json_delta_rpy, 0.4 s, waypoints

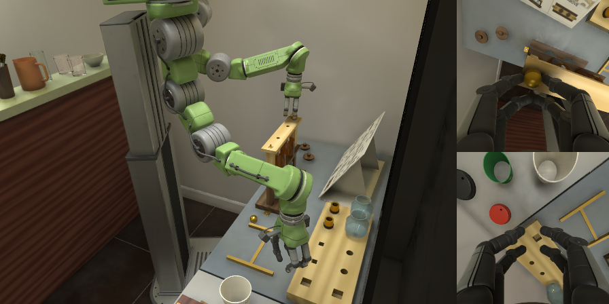R 369 -502 153, 0 0 -100, -48 88 0, 24, tips 19 -20 146, 18 20 147, -18 20 146, -18 -20 147. L 440 169 275, -7 1 -100, -12 -99 0, 27, tips 18 21 147, 18 -22 147, -18 -8 142, -18 8 142. Base. Camera 277 -1140 878, -7 86 -51, 100 5 -6

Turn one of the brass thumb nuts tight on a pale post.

{"right": {"position": {"x": 0.1, "y": 0.1, "z": 0.2}, "index": {"index_x": 0.0, "index_y": -0.1, "index_z": 0.0}, "middle": {"middle_x": 0.0, "middle_y": -0.1, "middle_z": 0.0}, "ring": {"ring_x": 0.0, "ring_y": 0.1, "ring_z": 0.0}}, "left": {"position": {"x": 4.0, "y": -13.5, "z": 2.1}, "rotation": {"roll": 0.1, "pitch": -0.1, "yaw": 47.1}, "grip": 0.27, "thumb": {"thumb_x": 0.0, "thumb_y": 3.7, "thumb_z": 0.0}, "index": {"index_x": 0.0, "index_y": -2.4, "index_z": 0.0}, "middle": {"middle_x": 0.0, "middle_y": -14.3, "middle_z": 4.2}, "ring": {"ring_x": 0.0, "ring_y": 13.7, "ring_z": 4.2}}, "base": {"forward": -0.1, "left": -0.1, "turn_left": 0.0}}
